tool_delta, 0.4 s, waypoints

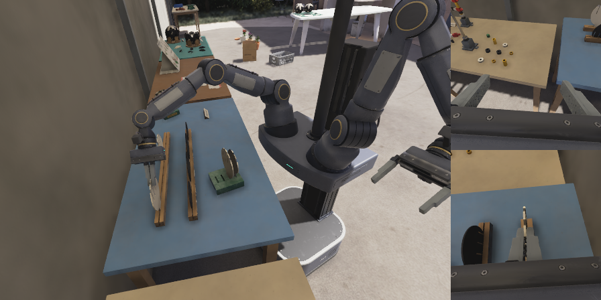R -296 548 548, 10 73 -68, -99 -1 -16, 2. L 395 448 373, -79 47 -38, -37 13 92, 110. Base. Camera 694, -4 61 79, 100 7 0

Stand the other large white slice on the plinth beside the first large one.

R580477402502500498498 L500500500500500500500 B500500500
